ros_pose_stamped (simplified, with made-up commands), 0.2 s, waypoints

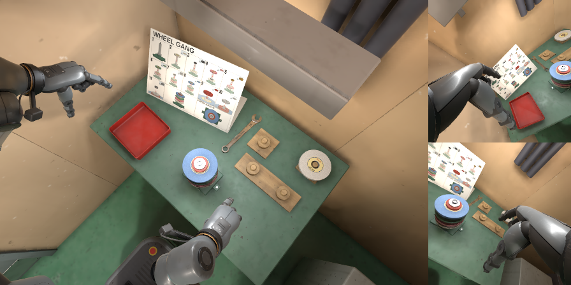R 486 -98 315, 2 0 -100, 100 0 2, 71, tips 17 -13 122, 29 105 124, 6 44 75, -13 40 66. L 486 351 476, 1 0 -100, -100 0 -1, 71, tips 17 13 122, 29 -105 124, 6 -44 75, -13 -40 67. Base. Camera 446 -127 1076, 24 24 -94, 65 -76 -2
right_pose: {position: {x: 0.4858, y: -0.0976, z: 0.3153}, orientation: {x: 0.708, y: 0.706, z: 0.008, w: 0.004}}
right_gripper: {position: 0.0710}
right_thumb: {thumb_x: 0.0169, thumb_y: -0.0129, thumb_z: 0.1219}
right_index: {index_x: 0.0290, index_y: 0.1049, index_z: 0.1235}
right_middle: {middle_x: 0.0056, middle_y: 0.0442, middle_z: 0.0747}
right_ring: {ring_x: -0.0131, ring_y: 0.0398, ring_z: 0.0664}
left_pose: {position: {x: 0.4859, y: 0.3508, z: 0.4760}, orientation: {x: -0.707, y: 0.707, z: -0.004, w: 0.003}}
left_gripper: {position: 0.0710}
left_thumb: {thumb_x: 0.0168, thumb_y: 0.0130, thumb_z: 0.1218}
left_index: {index_x: 0.0290, index_y: -0.1049, index_z: 0.1235}
left_middle: {middle_x: 0.0056, middle_y: -0.0442, middle_z: 0.0746}
left_ring: {ring_x: -0.0131, ring_y: -0.0402, ring_z: 0.0670}
base: {forward: 0.0000, left: 0.0000, turn_left: 0.000}

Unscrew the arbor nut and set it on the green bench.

right_pose: {position: {x: 0.4939, y: -0.0987, z: 0.3111}, orientation: {x: 0.708, y: 0.706, z: 0.004, w: 0.001}}
right_gripper: {position: 0.0708}
right_thumb: {thumb_x: 0.0168, thumb_y: -0.0127, thumb_z: 0.1219}
right_index: {index_x: 0.0291, index_y: 0.1049, index_z: 0.1235}
right_middle: {middle_x: 0.0056, middle_y: 0.0442, middle_z: 0.0746}
right_ring: {ring_x: -0.0130, ring_y: 0.0398, ring_z: 0.0663}
left_pose: {position: {x: 0.4953, y: 0.3496, z: 0.4722}, orientation: {x: -0.707, y: 0.707, z: 0.000, w: 0.000}}
left_gripper: {position: 0.0708}
left_thumb: {thumb_x: 0.0168, thumb_y: 0.0126, thumb_z: 0.1220}
left_index: {index_x: 0.0291, index_y: -0.1050, index_z: 0.1235}
left_middle: {middle_x: 0.0056, middle_y: -0.0442, middle_z: 0.0745}
left_ring: {ring_x: -0.0129, ring_y: -0.0397, ring_z: 0.0672}
base: {forward: 0.0430, left: -0.0008, turn_left: -0.038}
